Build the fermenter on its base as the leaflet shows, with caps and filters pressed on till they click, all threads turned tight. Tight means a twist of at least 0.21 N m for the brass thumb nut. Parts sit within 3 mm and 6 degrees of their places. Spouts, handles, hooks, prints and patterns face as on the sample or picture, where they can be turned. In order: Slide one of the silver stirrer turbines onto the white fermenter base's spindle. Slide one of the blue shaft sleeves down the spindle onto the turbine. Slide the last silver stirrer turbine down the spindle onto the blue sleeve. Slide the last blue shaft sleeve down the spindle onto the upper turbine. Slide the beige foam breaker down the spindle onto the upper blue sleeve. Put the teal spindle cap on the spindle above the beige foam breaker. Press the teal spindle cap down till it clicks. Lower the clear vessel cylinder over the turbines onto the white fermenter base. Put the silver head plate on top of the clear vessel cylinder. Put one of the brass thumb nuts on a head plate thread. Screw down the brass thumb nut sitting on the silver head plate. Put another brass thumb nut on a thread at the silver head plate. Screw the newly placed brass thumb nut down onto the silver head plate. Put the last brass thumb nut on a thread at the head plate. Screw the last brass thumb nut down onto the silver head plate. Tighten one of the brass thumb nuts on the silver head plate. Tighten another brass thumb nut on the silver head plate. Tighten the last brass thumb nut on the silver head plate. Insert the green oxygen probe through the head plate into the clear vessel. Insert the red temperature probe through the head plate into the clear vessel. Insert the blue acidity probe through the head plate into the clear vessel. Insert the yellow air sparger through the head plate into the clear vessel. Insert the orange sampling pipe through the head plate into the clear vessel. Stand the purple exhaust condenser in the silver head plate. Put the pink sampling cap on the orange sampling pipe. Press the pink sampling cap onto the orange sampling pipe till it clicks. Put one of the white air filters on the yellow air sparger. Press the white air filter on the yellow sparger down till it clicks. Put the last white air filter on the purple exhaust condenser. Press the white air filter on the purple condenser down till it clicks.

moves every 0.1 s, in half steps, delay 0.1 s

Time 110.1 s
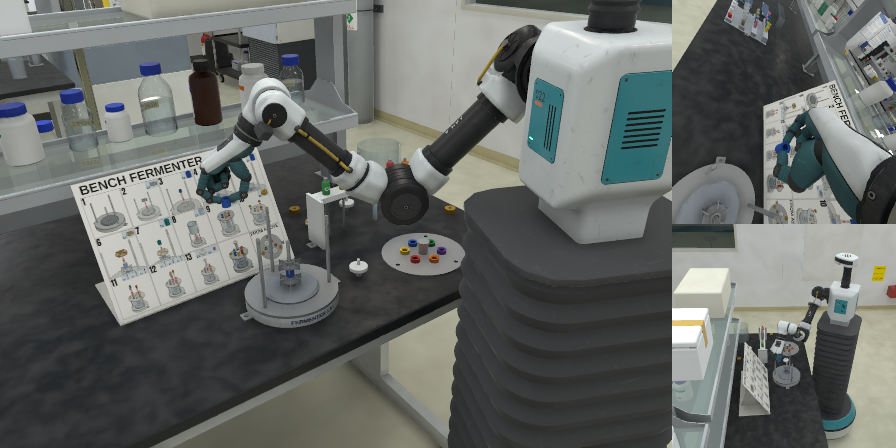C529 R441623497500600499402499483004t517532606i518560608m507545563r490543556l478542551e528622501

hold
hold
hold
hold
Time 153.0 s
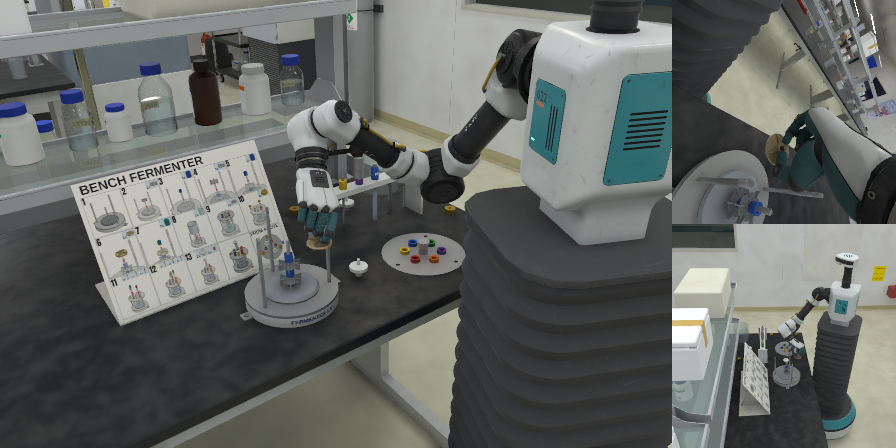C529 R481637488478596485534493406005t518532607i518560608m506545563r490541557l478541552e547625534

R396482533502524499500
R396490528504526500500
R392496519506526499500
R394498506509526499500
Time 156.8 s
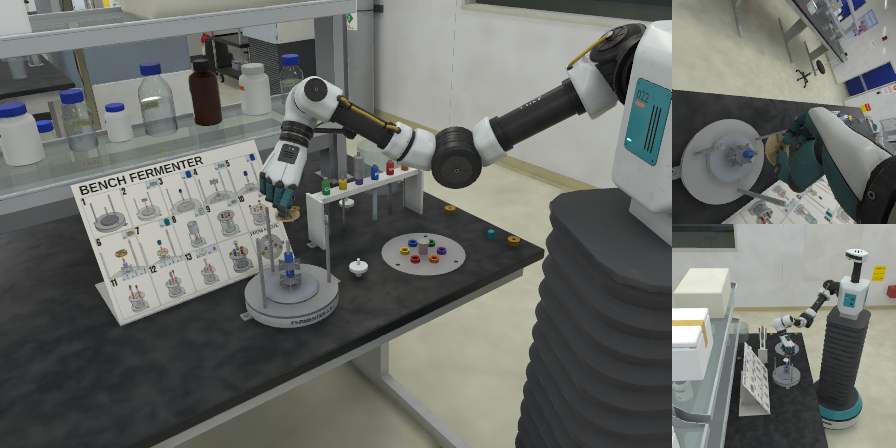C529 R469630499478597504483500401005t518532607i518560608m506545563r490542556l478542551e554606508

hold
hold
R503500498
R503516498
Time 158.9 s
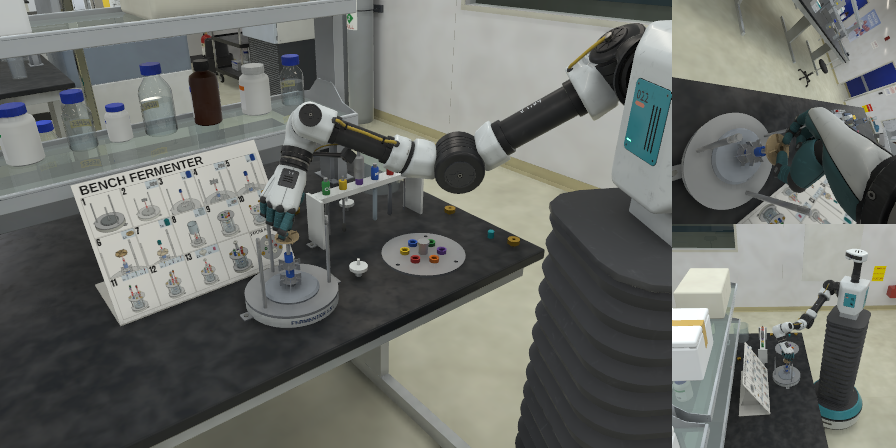C529 R468643499477597504484500401005t518532607i518560608m506545563r490542556l478542551e556609507

hold
hold
hold
R502504499500504500500
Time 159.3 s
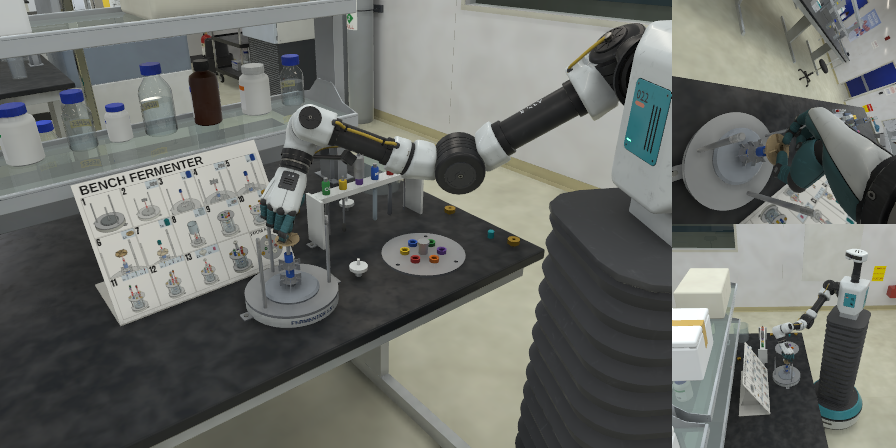C529 R468644499477597504484500401005t518532607i518560608m506545563r490542556l478542551e556609507

R502514499500506500500
R503520498500508500500
R503518498500508500500
R502516499500508500500
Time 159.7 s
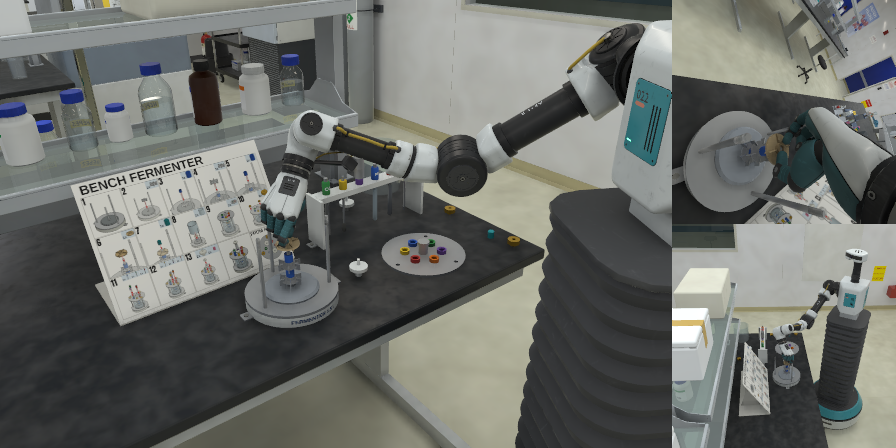C529 R468648500478597505479500402005t518532607i518559608m506545563r490542556l478542551e558611507

R501514497500506500500
R501508497
R503502498501502502500
hold
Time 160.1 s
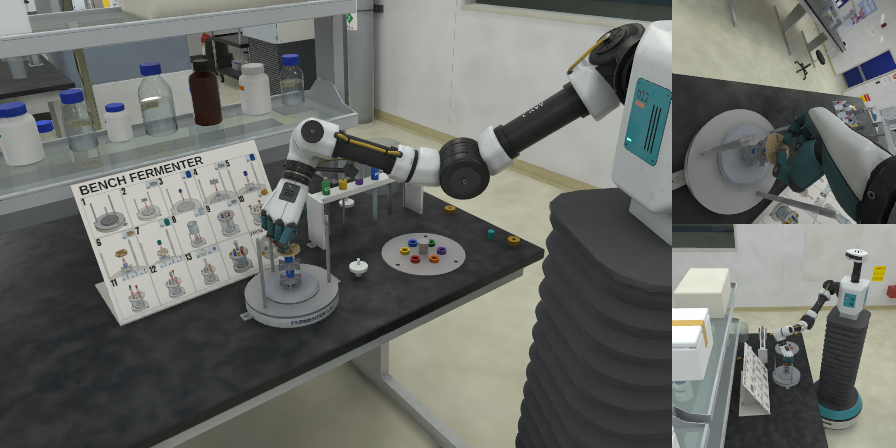C529 R468650500478597505476500403005t518532607i518559608m506545563r490542556l478542551e558612507

hold
hold
Rt500503498i501496498
Rt500501500i500499500
Rt500498500i500502500
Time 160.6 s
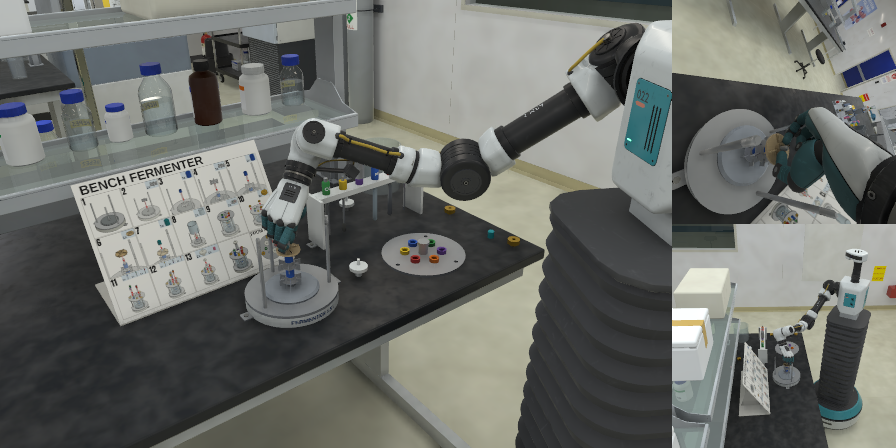C529 R468650500478597505476500403005t518532607i519559608m506545563r490542556l478542551e559612507

Rt500495501i499505500
Rt500492501i499509500m500499503r500499502l500499501
R501496497t500496499i499506499m500499506r501497503l501497503
Rr500499506l500499504
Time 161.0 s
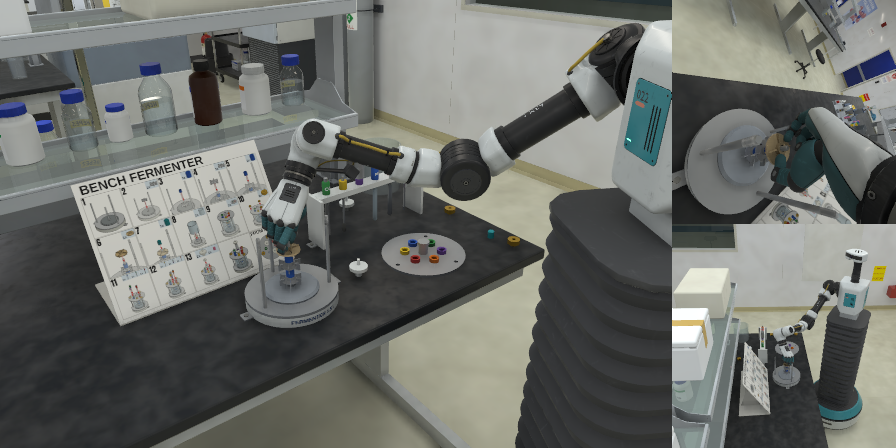C529 R468651500478597506476500403015t518525608i518567608m506544565r490541558l478541552e559612507

Rm500500506r500500504l500499503
R503486498t499501500m500500505r500500504l500501504
R503468498m500499505r500500502l501499504
R502454499r500500502l501499504
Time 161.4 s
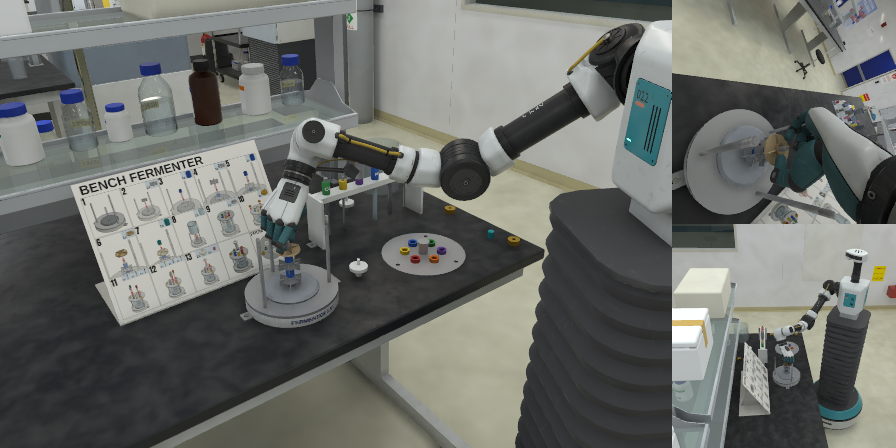C529 R468648499478597506476500403014t517526607i517567607m506544572r490540563l478540557e558612507

R502452499r500500502
R502464499r500500502
Rr500500502
hold
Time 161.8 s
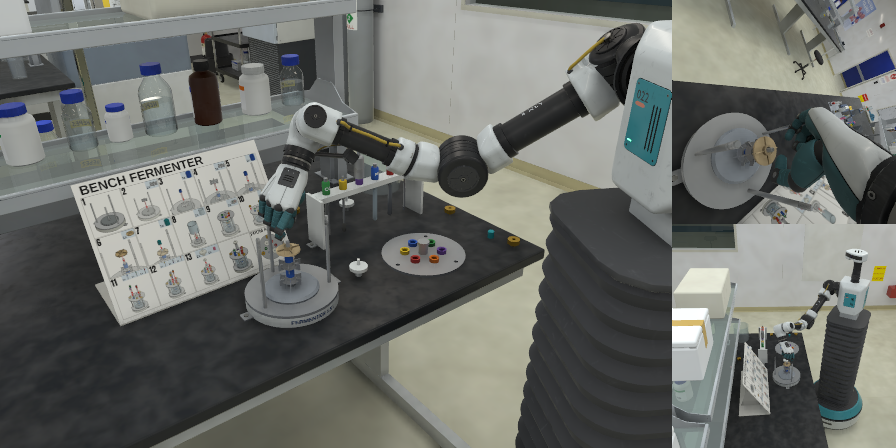C529 R468642500478597506476500403013t517527607i517567607m506543574r490540565l479539559e557610507

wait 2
Ri500500501
Rt501498504i499504506
Rt501488513i498515515
Rt502474517i498529516
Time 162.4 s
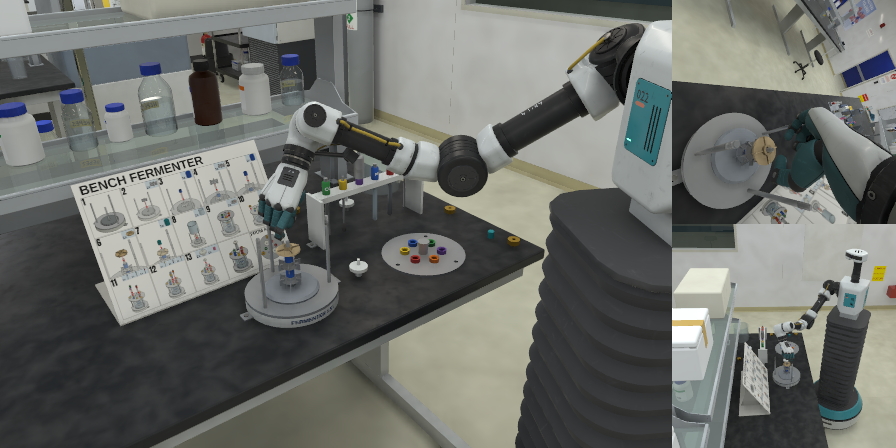C529 R468642500478597506476500403020t518523612i516573616m506543574r490540566l479539559e557610507

Rt498468512i499532508
Rt499473504
Rt497486499
Rt498494499
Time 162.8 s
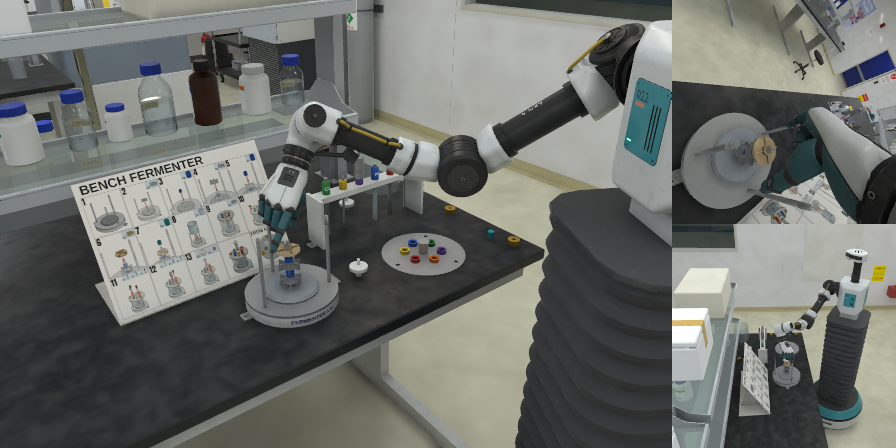C529 R468642500478597506476500403068t517491624i515604624m506543574r490540566l479539559e557610507

Ri500501500
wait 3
R510478501497502495500t500508502i500495502
R516462507494506490500t500514502i500489502
R527456521490510483500t500514501i500487501
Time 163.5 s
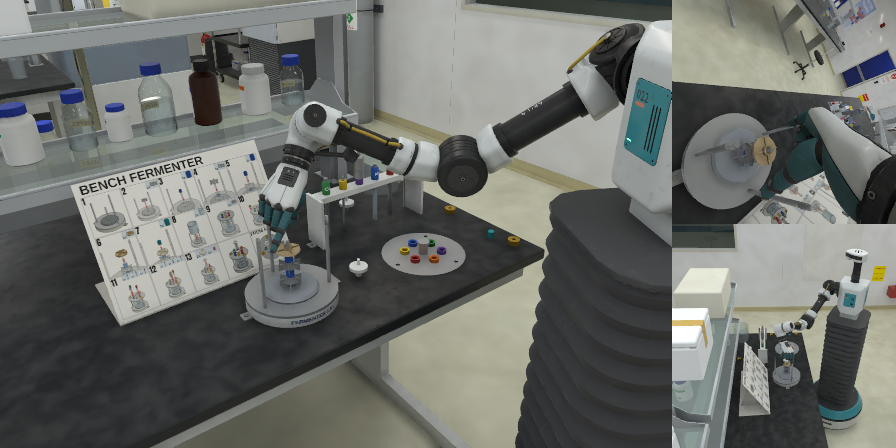C529 R469640500480598504475499403067t515491624i515603625m506543574r490540566l479539559e557610509

R537468534488512477500i500488500
R546482549488516472500t500505500i500490500
R550496559491518470500i500488500
R553510564496522470500t500502498i500488500
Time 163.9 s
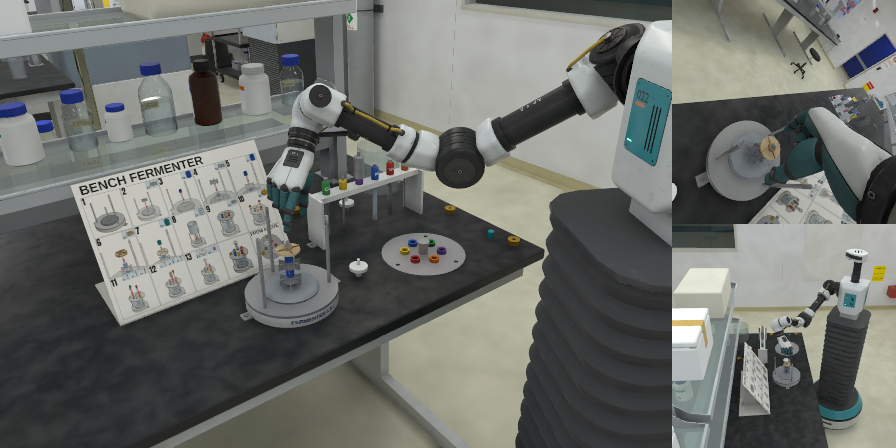C529 R477635508496600498465497406045t515504626i515587626m506543574r490540566l479539559e559608518

R552520562500526469500t500508499i500489500
R552530562505530474500t500510500i500489500
R554536561510530475500t500511500i500495500
R561542559517530478500t500511500i500496500
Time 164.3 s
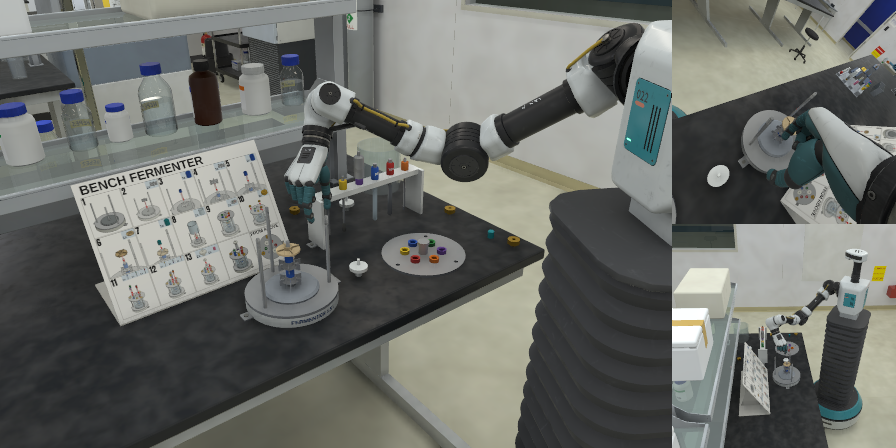C529 R487640521515599498449506414030t515512624i515572626m506543574r490540566l479539559e566611527

R568546554521528480500t500510500
R573548551522528482500t500501500i500494499
R572546550522528482500t500502500i500499500
R568542546525528483500t500503499i500497499
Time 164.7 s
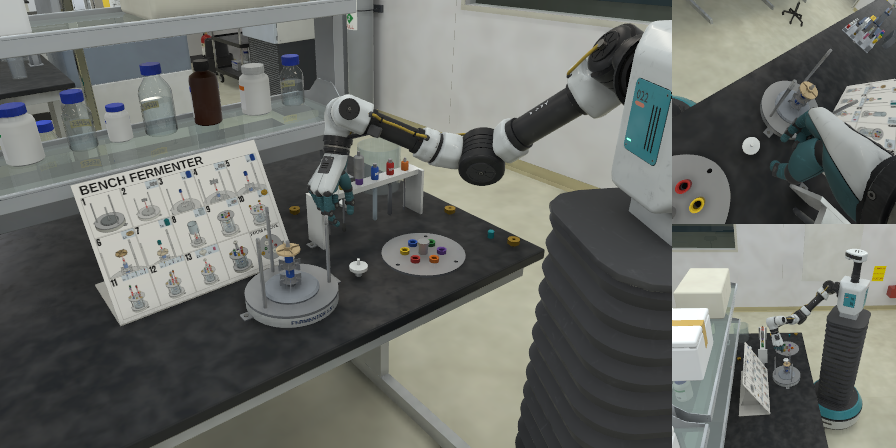C529 R501650532529596506435524428020t515521625i515568625m506543574r490540566l479539559e578617534

R565538542526528484500t501508499i501494499m500500498r500500498l500500498
R558532537525528487500t500502500i500499500m500500501r500501500l501500500
R554530535523530488500t500504499i500497499m500500499r500500499l500500499
R549524531524530493500t499498501i499505501m500500501r500500501l500500501
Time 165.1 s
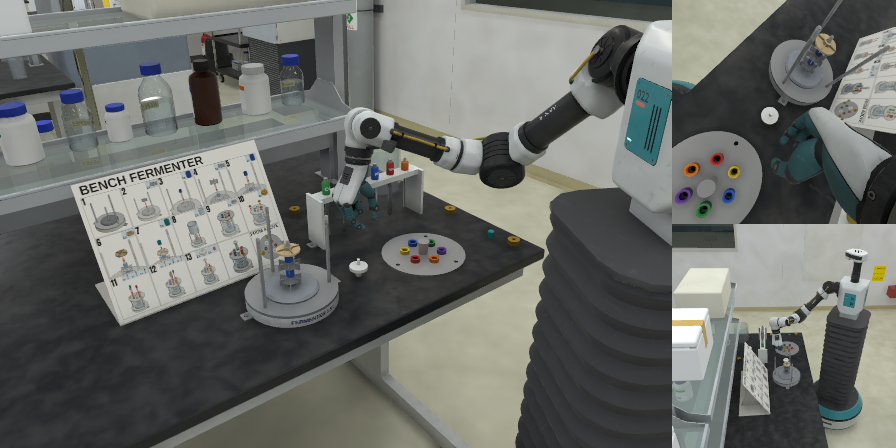C529 R514658541540590515426542447014t515525624i516566625m506543573r490540565l479539559e588621538

R548520529525532494500
R545516524527530498500
R543514521529528501500t500499500
R543512516530526503500
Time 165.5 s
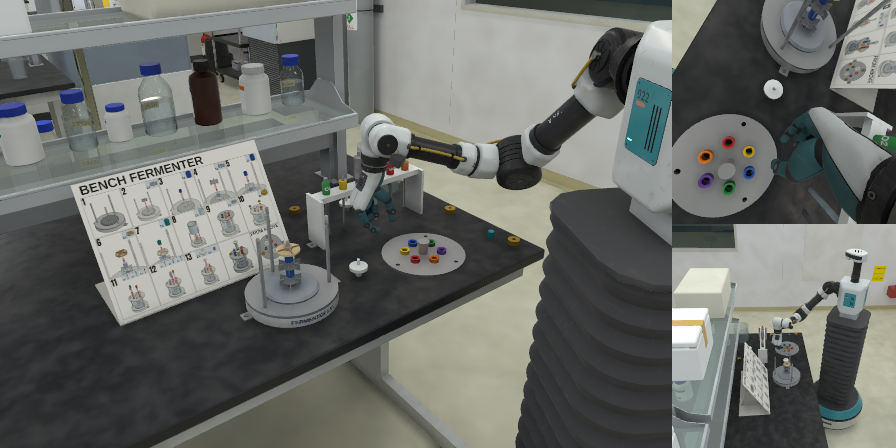C529 R522662547547586520419551469017t515524625i515569626m507543574r490540566l479539559e596623540

R543510513529526506500
R542510512530526507500
R544508511530526510500
R546506510530526510500
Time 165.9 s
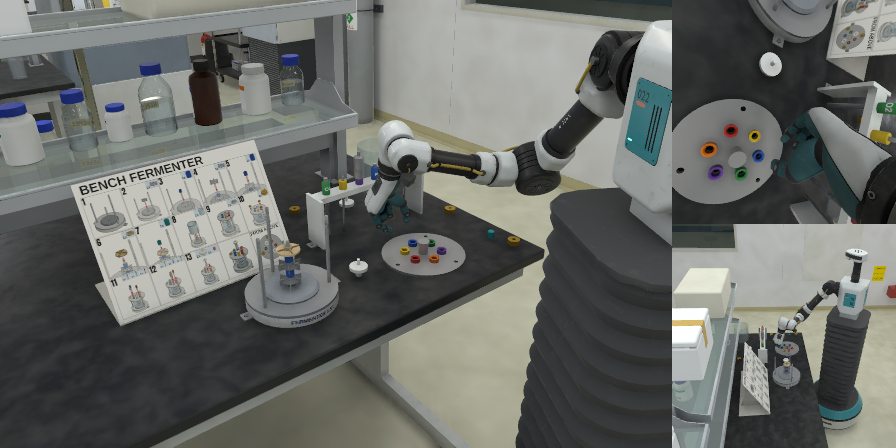C529 R532665551548583529414550498018t515524624i515570626m507543574r490540566l479539559e608628538

R546506510530526510500
R545506508531524512500
R546506507529526513500
R551504507527526514500
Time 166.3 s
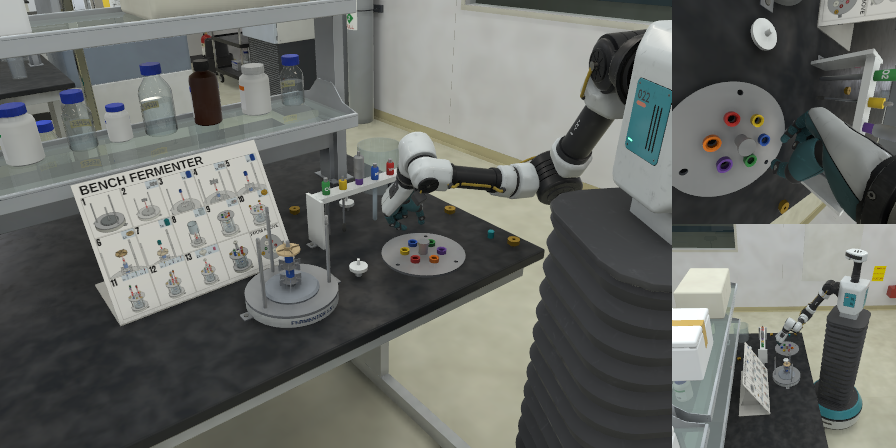C529 R540666553547580536412542521018t515524624i515570626m507543574r490540566l479539559e616631535

R555504509527526514500
R559504509524528516500
R563502511522528517500
R570500511519530519500
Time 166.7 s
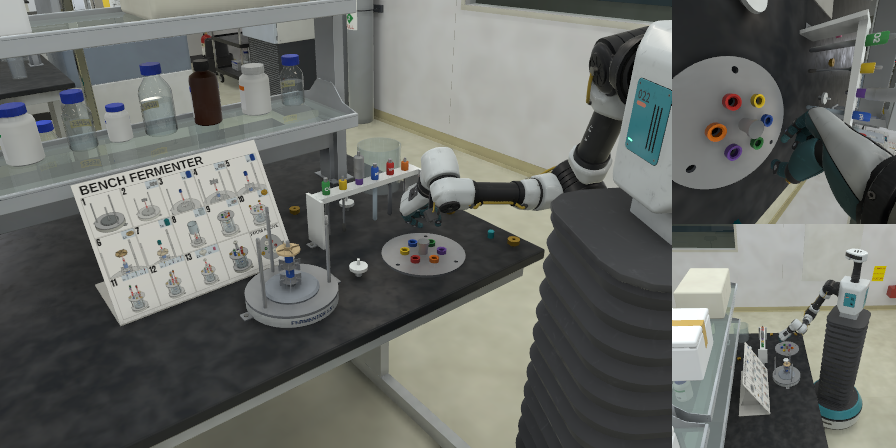C529 R550667555546578542414527543018t515524624i515570626m507543574r490540566l479539559e627633531

R576500513514530519500
R581496514509530523500
R582496516502530522500
R579496515498528520500
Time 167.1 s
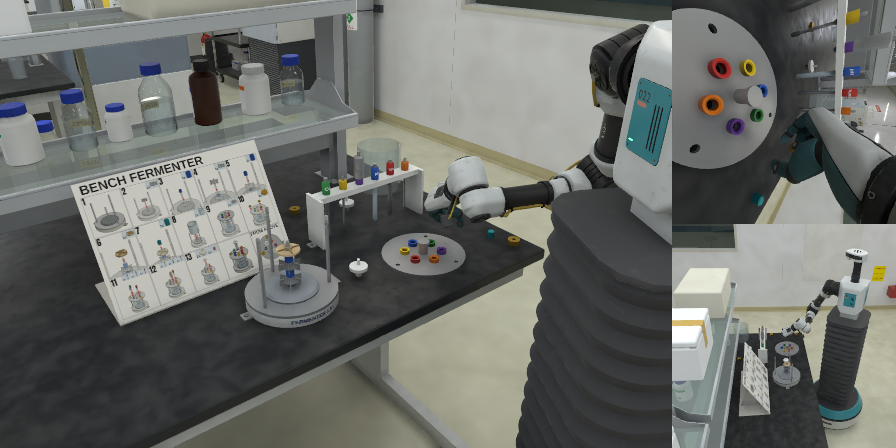C529 R565667558543581541422510562018t515524624i515570626m507543574r490540566l479539559e642628535

R574498514497526518500
R569500510498524515500
R564506508496524512500
R553514506496520509500
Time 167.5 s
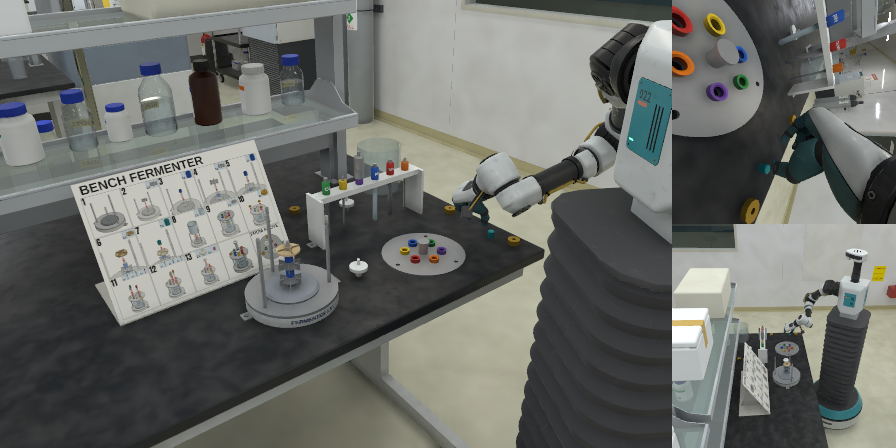C529 R582668561538587531435501576018t515524624i515570626m507543574r490540566l479539559e655606553

R537518503497514507500
R519514500
hold
hold
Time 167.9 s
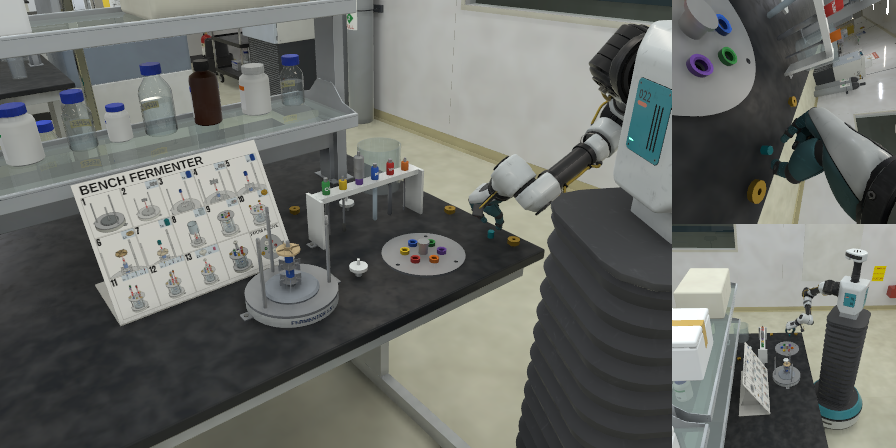C529 R589671562536589526442500581018t515524624i515570626m507543574r490540566l479539559e658601555

hold
hold
hold
R495498496
R495500496
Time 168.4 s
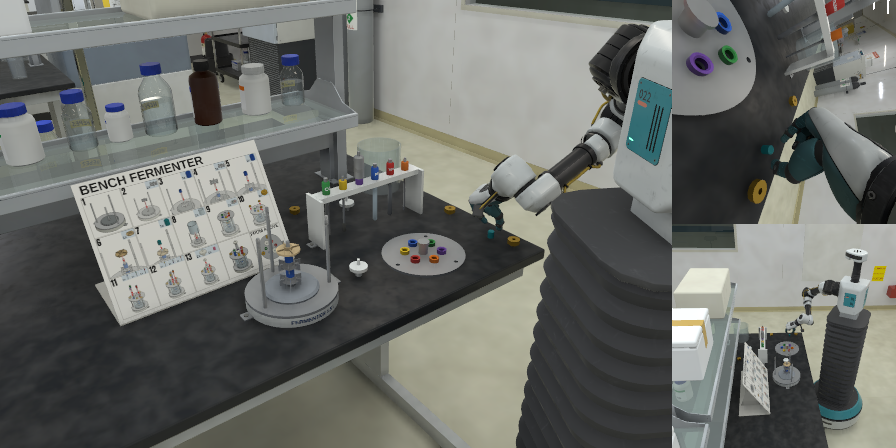C529 R589671562537589526442500581018t515524624i515570626m507543574r490540566l479539559e658602554

hold
hold
hold
R497506499
R498514501
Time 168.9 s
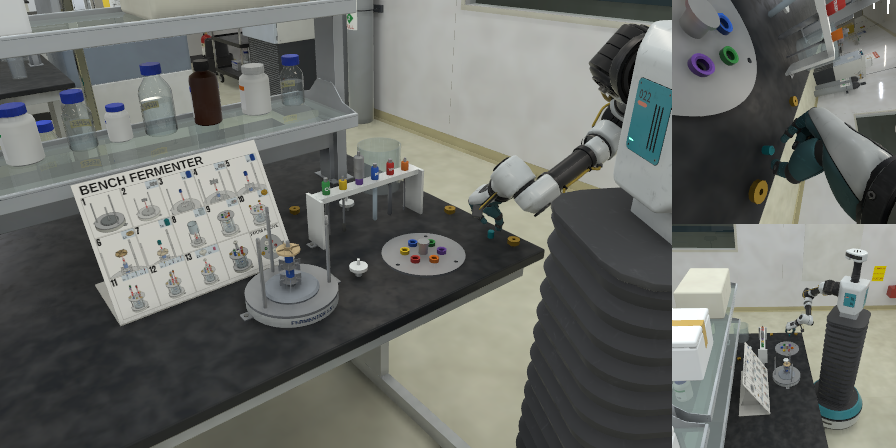C529 R589671562537589526442500581018t515524624i515570626m507543574r490540566l479539559e658603553

R500520500500502500500
R499520498
R499520498
R498518497
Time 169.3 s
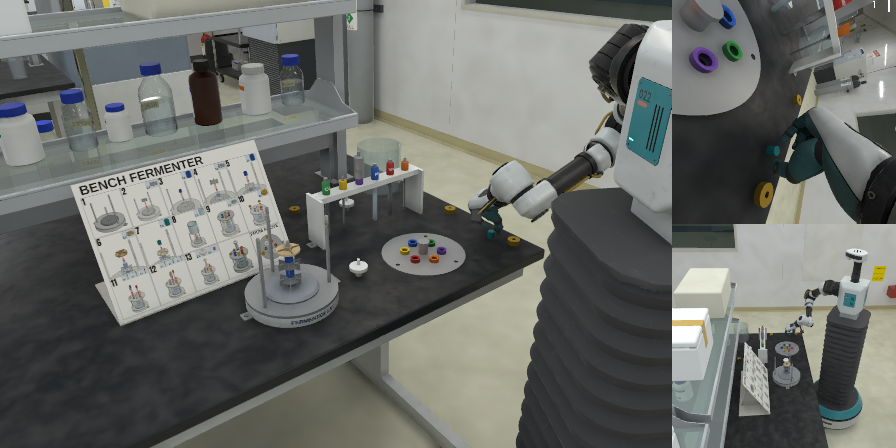C529 R589675562537589526442500582018t515524624i515570626m507543574r490540566l479539559e659607550

hold
R498502497
hold
hold
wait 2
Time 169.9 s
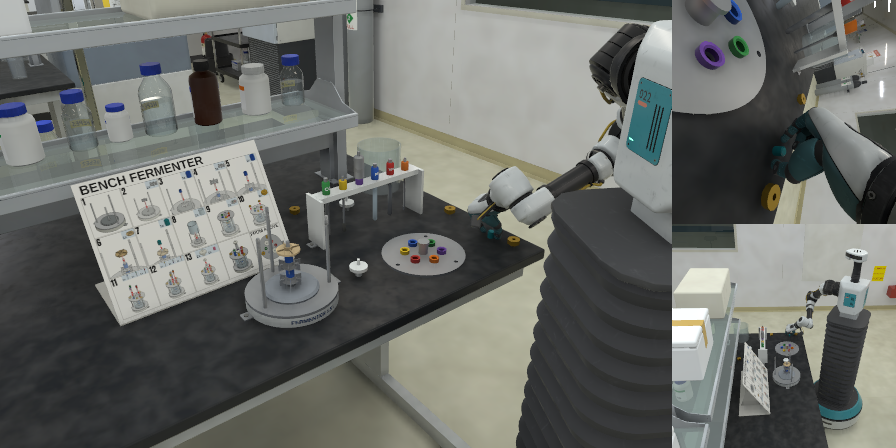C529 R589678562537589526442500582018t515524624i515570626m507543574r490540566l479539559e660610546

hold
R499496498
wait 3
Rt500506500i500494500
hold
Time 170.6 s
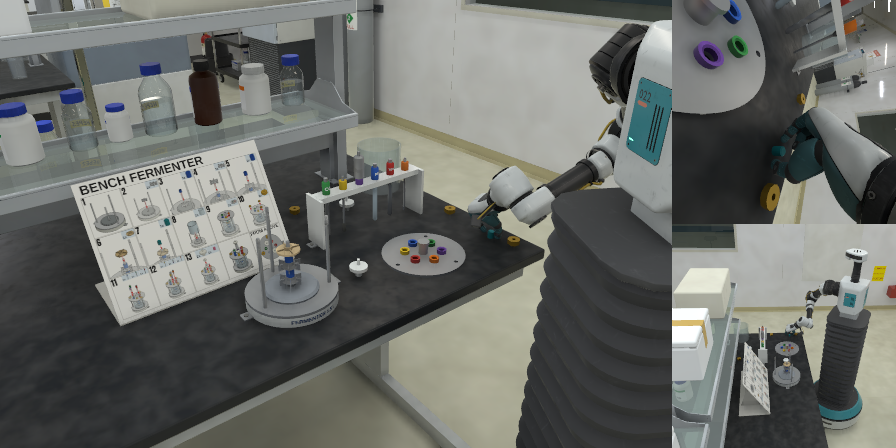C529 R589678562537589526442500582016t515525624i515569626m507543574r490540566l479539559e660609547

Ri500494500
Rt500505500i501494500
Rt500504500i501494500
Rt500505500i501494500
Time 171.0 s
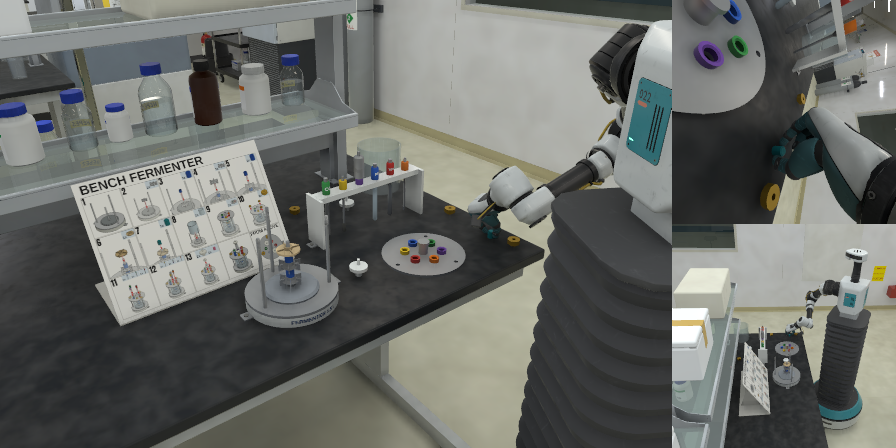C529 R589678562537589526442500582006t515531625i516562626m507543574r490540566l479539559e660609547

Rt500503500i500497500
Rt501505498i501494498
Rt501511497i501489496m500500497r500500497l500500498
Rt502515495i503485494l501500497
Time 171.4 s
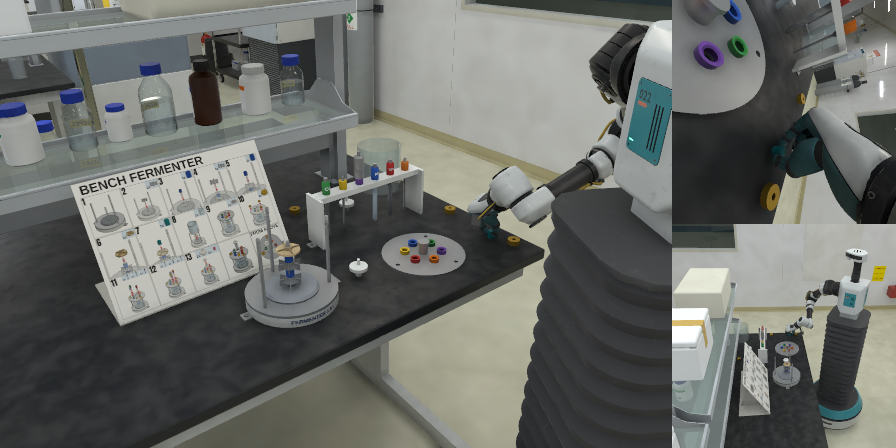C529 R589678562537589526442500582003t515532624i516559626m507543573r490540565l478539559e660609547

R497488499i502486495m500500497r500500497
R497468499t501516495i502486495m500500497r500500497l501501497
R488454496500494500500m500500497r500500497
R471452487500484500500m500500497r500500497l500500498
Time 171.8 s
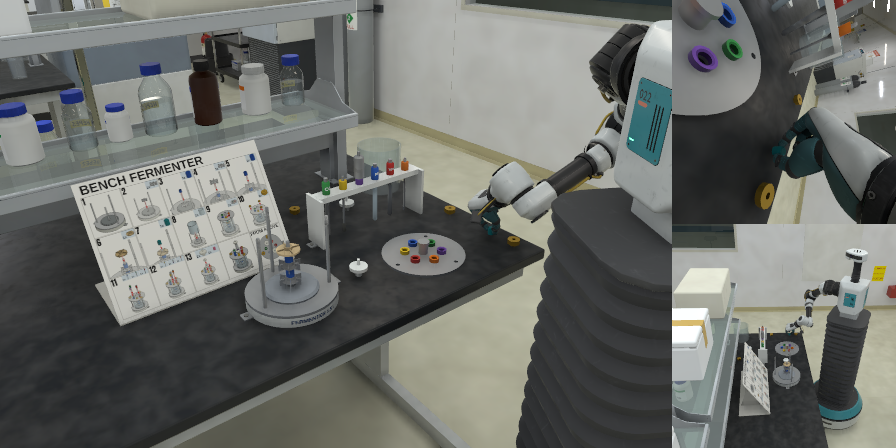C529 R589674563537589526442500582003t515533624i516558625m507543570r490540562l479540556e659606550

R454458481500476500500t502515495m500500497r500500497l500500498
R439468476501468502500
R431476474499462503500m500500497r500501498l500501498
R425482473499460503500
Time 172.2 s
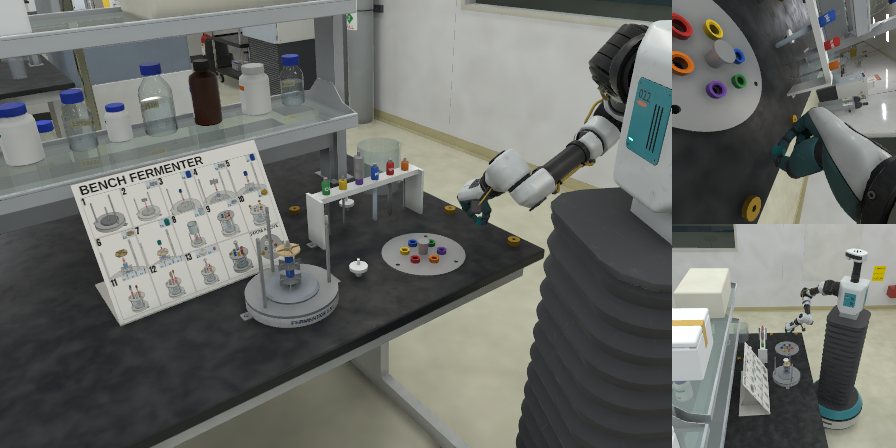C529 R577666559529590533426499567002t515533624i516558626m507544566r490540558l479540553e654603556

R421482471499460503500
R419484470501460502500m500501498r499501499l500501499
R416482469502460503500
R412480467502460503500
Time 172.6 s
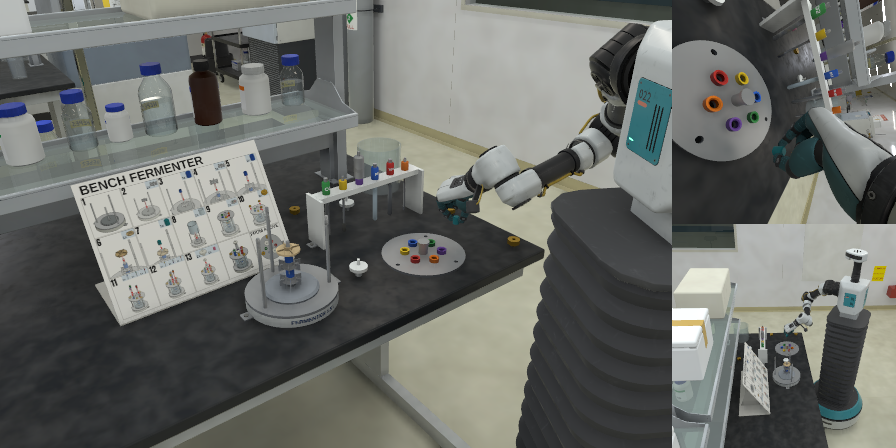C529 R561663554518590540410498544003t515533624i516558626m507544563r490541557l478541552e650612550

R408478465500460504500m500501499r500501499
R402474461500458504500
R399472461500460504500
R398470459500462504500
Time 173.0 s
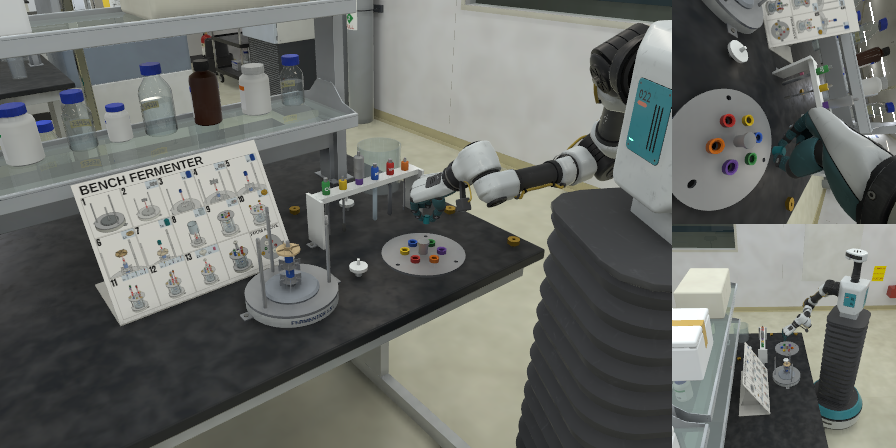C529 R542659548504590543402496518003t515533624i516558626m507545563r490542556l478542551e641623543

R398468455499466503500
R396466453499466503500
R400464451499468503500
R400464451501468502500
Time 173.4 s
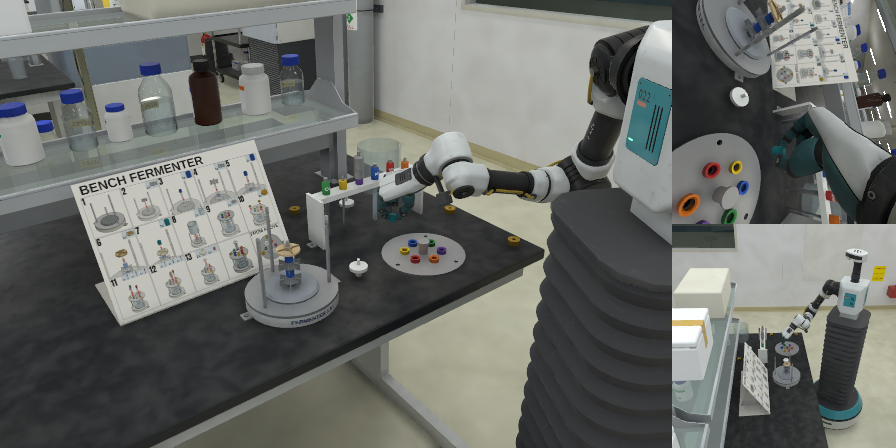C529 R521652539492590543400494495003t515533624i516558626m507545563r490542556l478541551e623633531

R403464449500470500500
R404462446499470498500
R406462445501468497500
R406462442501466497500
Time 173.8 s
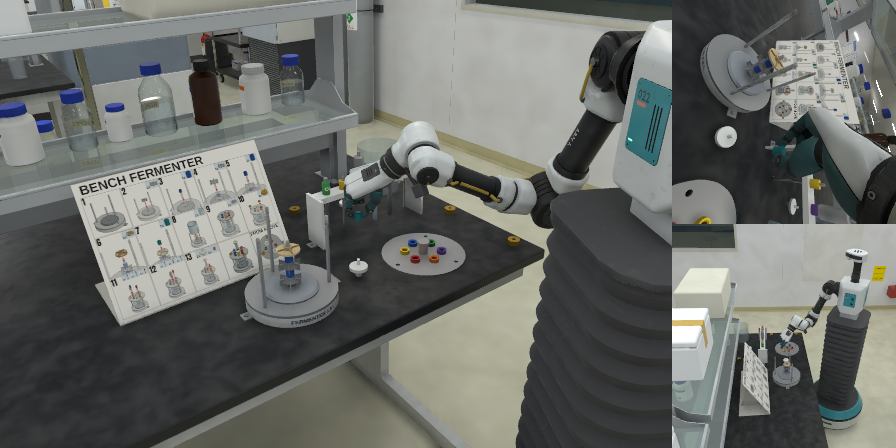C529 R504647530486590540403495477003t515533624i516558626m507545563r490542556l478541551e608636521

R410462440501464497500
R412462436501464497500
R416464432502462496500
R426470428503462498500
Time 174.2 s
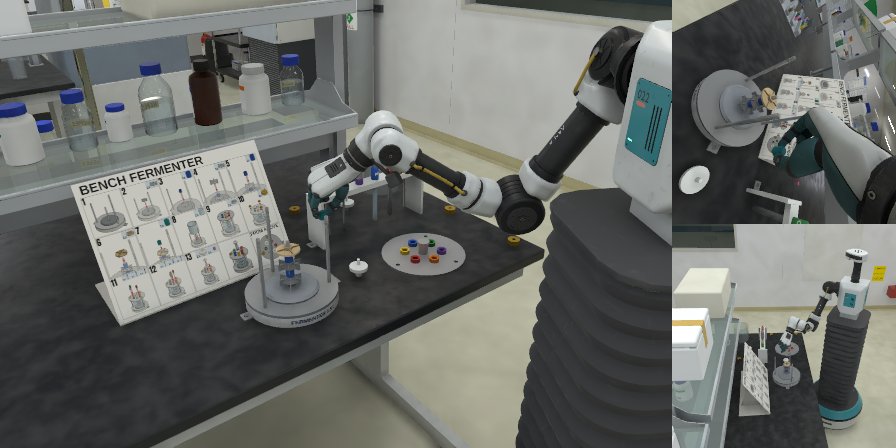C529 R483639517478591536413498451003t515533624i516558626m507545563r490542556l478541551e582632506

R436478426503464501500
R451490427503468501500
R464500437504474502500
R478510452504482502500
